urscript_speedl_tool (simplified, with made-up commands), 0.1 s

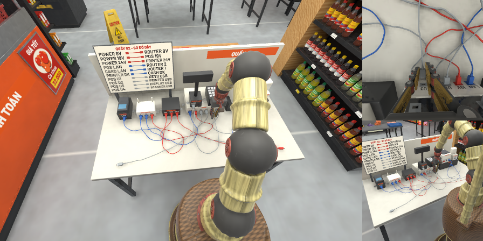R 231 876 666, 0 100 5, -99 0 -10, 17. Base. Camera 1734, 0 82 58, 100 0 0

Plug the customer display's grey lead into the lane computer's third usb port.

speedl(in_tool([-0.018, 0.002, 0.020, 0.00, 0.00, 0.00]), a=5)
rq_move(255)
set_base([0.000, 0.000, 0.00])
